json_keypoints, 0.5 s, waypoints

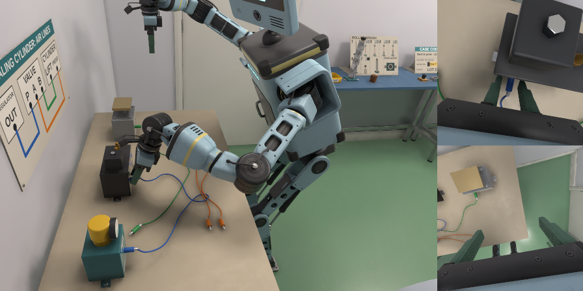R 550 -190 340, 0 -1 -100, 0 -100 1, 110. L 621 308 59, 41 0 -91, 0 -100 0, 32. Base. Camera 523 1106 715, -18 -81 -56, -98 17 6
{"right": {"points": [549.8, -188.5, 460.4, 549.8, -124.9, 339.6, 549.8, -254.9, 341.1]}, "left": {"points": [572.7, 307.9, 168.5, 621.5, 281.5, 58.9, 621.4, 334.0, 58.7]}, "base": [0.0, 0.0, 0.000]}

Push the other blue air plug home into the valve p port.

{"right": {"points": [549.7, -188.5, 460.4, 549.7, -124.9, 339.7, 549.8, -254.8, 341.2]}, "left": {"points": [565.0, 307.7, 167.4, 615.9, 297.2, 58.7, 615.8, 317.7, 58.7]}, "base": [0.1, 0.0, 0.000]}
